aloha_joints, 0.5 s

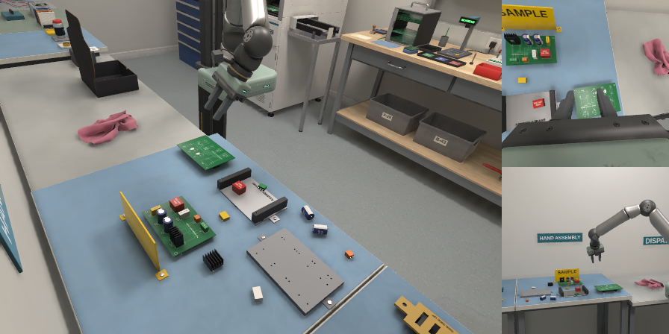R joints 31 34 0 89 -37 60 -101, 474 -398 1072, -22 -47 -85, -97 6 22, 40. Torso joints 580. Base. Camera 1166 -855 1485, -60 54 -59, 63 78 7
[0.549, 0.588, 0.006, 1.554, -0.647, 1.043, -1.766, 0.36, 0.580, 0.000, 0.000, 0.000]

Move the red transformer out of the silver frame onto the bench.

[0.372, 0.803, -0.011, 1.385, -0.692, 0.998, -1.494, 0.36, 0.580, 0.000, 0.000, 0.000]
